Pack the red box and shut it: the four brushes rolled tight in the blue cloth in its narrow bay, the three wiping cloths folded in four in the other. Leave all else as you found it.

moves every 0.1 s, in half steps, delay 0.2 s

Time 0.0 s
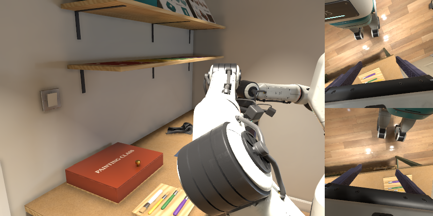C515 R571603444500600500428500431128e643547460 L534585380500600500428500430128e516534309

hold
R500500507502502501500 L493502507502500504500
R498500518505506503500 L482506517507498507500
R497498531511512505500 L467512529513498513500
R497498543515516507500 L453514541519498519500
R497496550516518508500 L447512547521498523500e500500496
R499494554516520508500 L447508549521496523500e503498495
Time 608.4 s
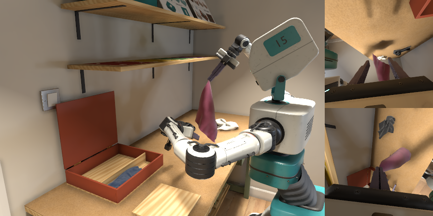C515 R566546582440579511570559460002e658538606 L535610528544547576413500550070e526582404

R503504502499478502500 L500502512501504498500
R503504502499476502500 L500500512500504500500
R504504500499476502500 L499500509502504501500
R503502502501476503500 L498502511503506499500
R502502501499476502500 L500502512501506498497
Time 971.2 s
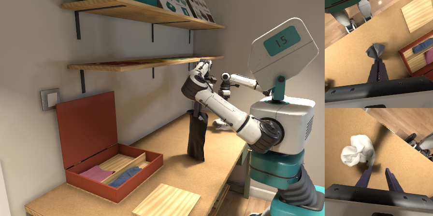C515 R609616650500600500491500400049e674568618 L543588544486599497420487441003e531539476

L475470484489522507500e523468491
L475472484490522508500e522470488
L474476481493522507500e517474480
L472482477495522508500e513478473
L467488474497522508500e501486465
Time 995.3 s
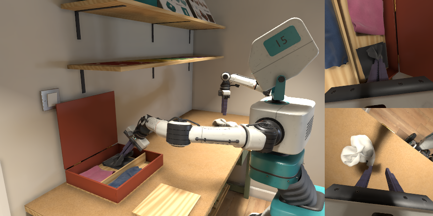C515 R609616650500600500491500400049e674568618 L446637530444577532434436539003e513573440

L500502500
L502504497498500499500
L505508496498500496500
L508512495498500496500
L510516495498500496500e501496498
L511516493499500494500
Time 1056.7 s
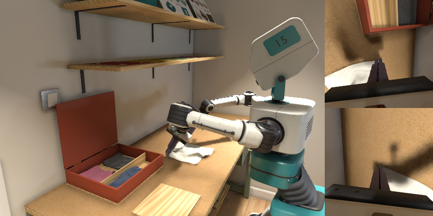C515 R536643601453587518575549456002e638580614 L507643551462587531425451545002e515562460

hold
hold
hold
L499508502499498497500
L497514501498498496523
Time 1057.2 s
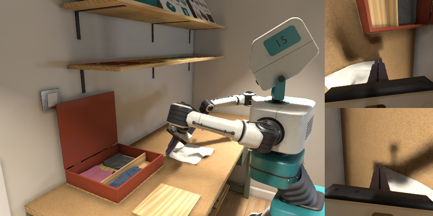C515 R536643601453587518575550456002e638580614 L507643551462587532425451544002e515562459

L493502496497500493500
L491486487495500492528
L492472486495500492500
L496468488494500491517
L502468497492500490500
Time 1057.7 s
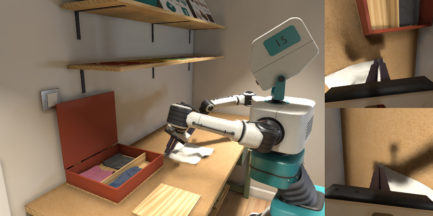C515 R536643601453587518575550456002e638580614 L505643550466589530423455545019e515563459

L510468506492498490507
L515466510492498490500
L515466510493500493506
L515468510491500492500
L516470512492498490509e512480526
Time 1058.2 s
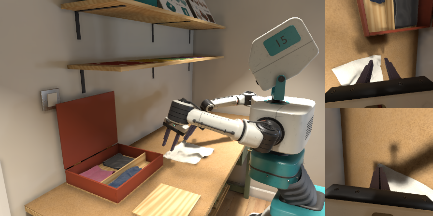C515 R536643601453587518575549456002e638580614 L507634550473594523419465547043e516559460

L518476516493498493500
L523482519492500495509
L526486523492500495500
L524486525493498496508
L526486523493498496500
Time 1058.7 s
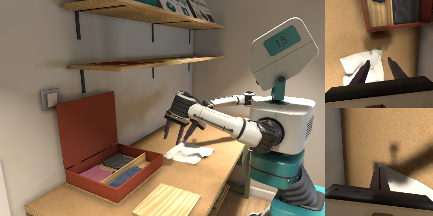C515 R536643601453587518575550456002e638580614 L512627553480597516416475549067e519555468

L524488522493500496505
L519490519495500497500
L515494514495500497500
L507496507
hold
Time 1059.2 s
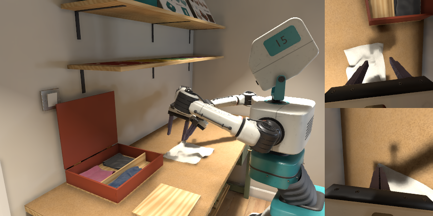C515 R536643601453587518575550456002e638580614 L518623559484598509415481549080e523554478

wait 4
L498500499
hold
hold
hold
R499508502498500499510 L498500499501504498497
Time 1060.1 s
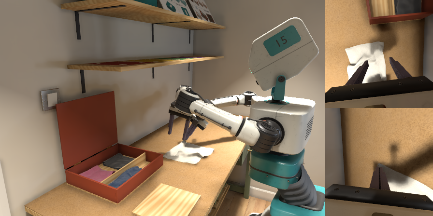C515 R536643601453587518575550456002e638580614 L519623560485598508415483550080e524554480

R499512502496500495526 L494500498501512498496
R504496505494500491500 L491502499499520497500
R508472510495500490529 L489502498499524497500
R510460504493506489500 L490502496499526497496
R510460492494514487506 L490504496497528498500e497504493
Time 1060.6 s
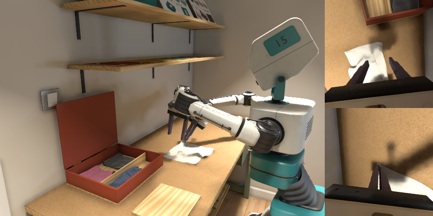C515 R536643602457589515577545455016e637581614 L517623560487599510421484559076e523555479

R507462481494520484500 L488506497497528498496e498504499
R506462475494524484500 L487506499498528499500e495510497
R505464473494526484500 L488506497498526499495e495510497
R507466471494526484500 L488506497497526498500e498506499
R505476465494528487500 L489506495497528498497
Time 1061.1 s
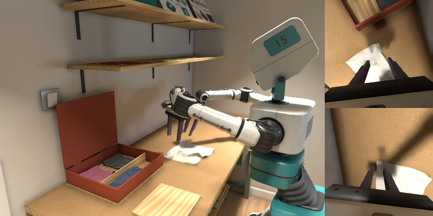C515 R538632598472595515574531440033e631574610 L514624559492599510438487578063e522557477

R505488458494530491500 L490506496497528498500
R506496454492530495500 L488506497497526498497
R506500454492532495500 L489506498498526499500
R505502451492532495500 L490506496498528499497
R503500450493530496500e478490479 L489506495496528500495
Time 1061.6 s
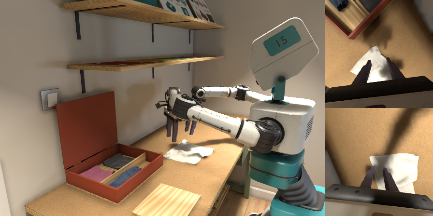C515 R540628588485598514556520420033e621569604 L511626558496600509460491591057e521560478

R505500451493530496500 L490506496496526500500
R505500451490532496500 L492506497498526499500
R503500450490532496500 L489506495498526499500
R505500451492530495500 L489506495497528501495
R504500448492530495500 L490508496497528501500e502498508
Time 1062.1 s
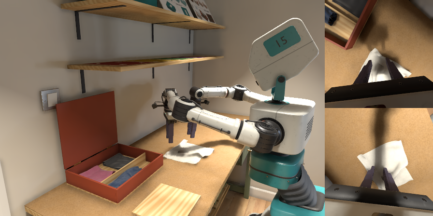C515 R541628574492599510530512405033e615568598 L509628557499600506485494599052e521563479

R505500451492532495500 L490508496497526501500e501500506
R505502451490532496500 L490508496497526501500
R503502450492530497500 L492510495497528501495
R502504452493528496500 L492510495497528501500
R499508452495528497500 L490510494497526501500
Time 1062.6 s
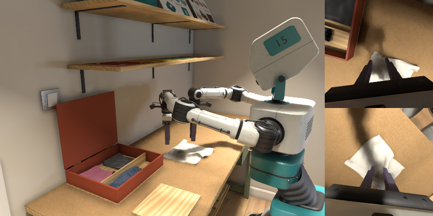C515 R542628561498600503501503400033e610568593 L506630556500600503511497599042e521564480

R498514454498526499500 L490510494497526501500
R498516454499522502500 L492508495497528501495
R499518457499522502500 L493510496497528501500
R499518457500522500500 L493512496499526502500
R497518456500522500500 L493514496500526500500
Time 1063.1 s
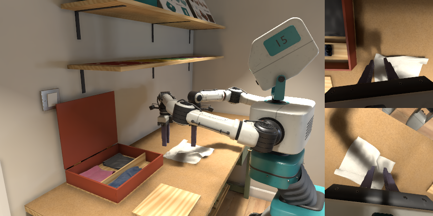C515 R542631548500600501477501403033e605570588 L503632554501600501537499593037e521566481

R497518456500522500500e484500476 L492514495500528500497e498502499
R497518456498522499500 L493516496500528500500
R498516458500522500500 L495514497500526500500
R499514464500518500500 L495514497500520500500
R500510474499512502500 L497510498500514500500
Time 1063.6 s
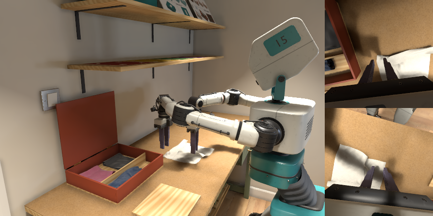C515 R541636536501600500457501410033e601571582 L502636553500600500559500580034e520568481

R500506488 L499504497500508500500
R499502497500502500500
hold
hold
R500506500 L499508502
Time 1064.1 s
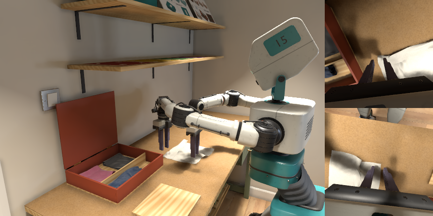C515 R541638531500600501449501414033e599572579 L501638553500600500567500574034e520569480

R500514500 L499516502
R500524500500502500500 L502524501
R499530497 L502528501
R499532497497502501500 L500532500501502503500
R499532497 L500534500
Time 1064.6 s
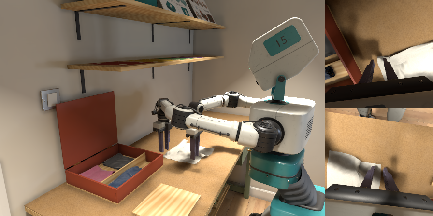C515 R541642531500600501449501414033e599574579 L501642553500600500567500575034e520571480

R500526500499502502500 L500526500
R499518497 L500518500
R500508500500502500500 L500510500
R500504500
hold
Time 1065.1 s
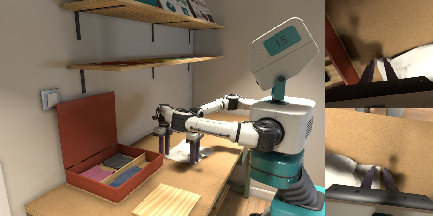C515 R541649530500600499447499415033e599578579 L501649553499600500567500574034e519575480

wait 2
R500502500
R500504500 L500502500
R500504500 L500504500
R500504500
R500506500 L500502500
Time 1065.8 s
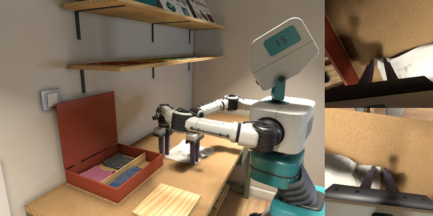C515 R541649530500600499447499415033e599579579 L501649553499600500567500574034e519575480

L500502500
L500504500
hold
hold
hold
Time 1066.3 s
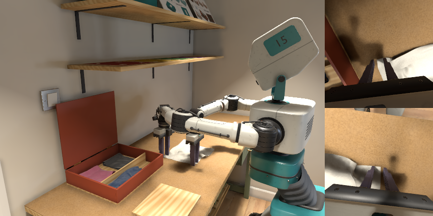C515 R541650530500600500447499415033e599579579 L501650553499600500567500574034e519575480

hold
R500502500500500500495 L500502500500500500496
R501502503 L501502503
R502502504 L502502504500500500496
R504502505500500500496 L504502505500500500496
R504502505500500500496 L504502505
R503502507500500500496 L504502505500500500496
R503504507500500500496 L504502505
